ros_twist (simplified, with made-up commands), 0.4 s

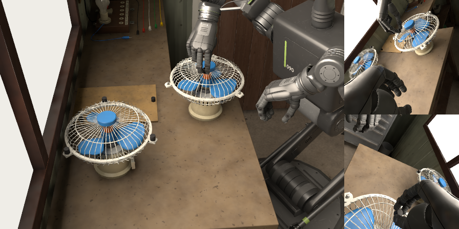R 425 -80 1035, 0 -1 -100, 75 66 0, 5, tips 16 36 124, 24 56 125, 6 57 125, -10 42 56, -22 41 51. L 381 197 1032, 0 0 -100, -44 90 0, 25, tips 15 -27 125, 21 -67 125, 5 -66 126, -12 -68 121, -27 -69 109. Base. Camera 997 760 1698, -37 -67 -64, -87 48 -1

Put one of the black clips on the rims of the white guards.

right_twist: {linear: {x: -0.149, y: 0.156, z: -0.048}, angular: {x: 0.00, y: -0.01, z: -0.32}}
right_gripper: {position: 0.000}
right_thumb: {thumb_x: 0.000, thumb_y: 0.000, thumb_z: 0.000}
right_index: {index_x: 0.000, index_y: 0.000, index_z: 0.000}
right_middle: {middle_x: 0.000, middle_y: 0.000, middle_z: 0.000}
right_ring: {ring_x: 0.000, ring_y: 0.000, ring_z: 0.000}
right_little: {little_x: 0.000, little_y: 0.000, little_z: 0.000}
left_twist: {linear: {x: 0.001, y: 0.002, z: -0.001}, angular: {x: 0.00, y: 0.00, z: 0.00}}
left_gripper: {position: 0.025}
left_thumb: {thumb_x: 0.000, thumb_y: 0.000, thumb_z: 0.000}
left_index: {index_x: 0.000, index_y: 0.000, index_z: 0.000}
left_middle: {middle_x: 0.000, middle_y: 0.000, middle_z: 0.000}
left_ring: {ring_x: 0.000, ring_y: 0.000, ring_z: 0.000}
left_little: {little_x: 0.000, little_y: 0.000, little_z: 0.000}
cmd_vel: {linear: {x: 0.000, y: 0.000}, angular: {z: 0.000}}
